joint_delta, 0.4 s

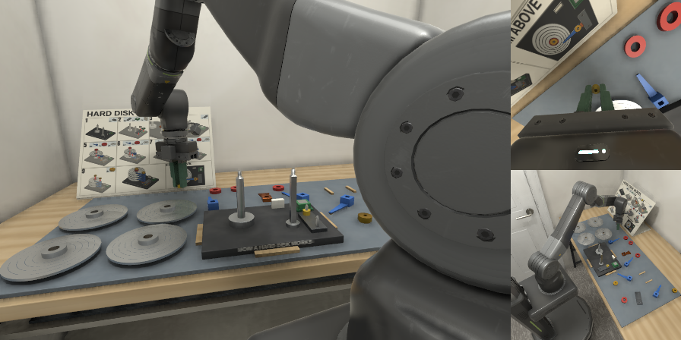R joints -18 64 50 0 66 59, 721 148 52, 0 1 -100, -66 -75 0, 14. Torso joints 476. Base. Camera -23 175 261, 92 -32 -24, -34 -94 -3

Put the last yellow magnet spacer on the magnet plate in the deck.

R574417637499447567494 B500500500
